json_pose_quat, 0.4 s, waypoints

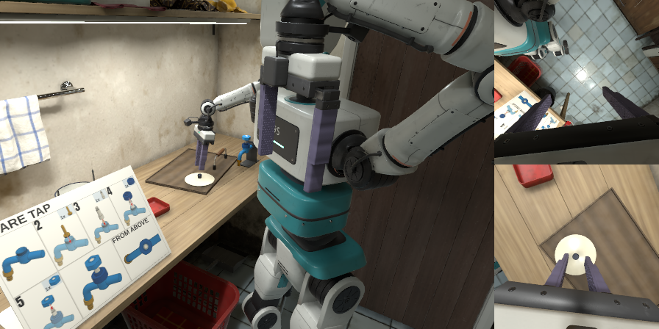R 157 -589 83, 14 0 -99, 2 -100 0, 40. L 311 311 497, 0 0 -100, 0 100 0, 128. Base. Camera 583 714 707, -41 -81 -41, -90 43 5
{"right": {"position": [0.157, -0.589, 0.083], "rotation": [0.001, -0.997, -0.008, -0.072], "gripper": 0.040}, "left": {"position": [0.311, 0.311, 0.497], "rotation": [0.000, 0.000, -1.000, 0.000], "gripper": 0.128}, "base": [0.000, 0.000, 0.000]}

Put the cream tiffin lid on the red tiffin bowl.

{"right": {"position": [0.156, -0.588, 0.039], "rotation": [0.000, -0.997, -0.009, -0.071]}}
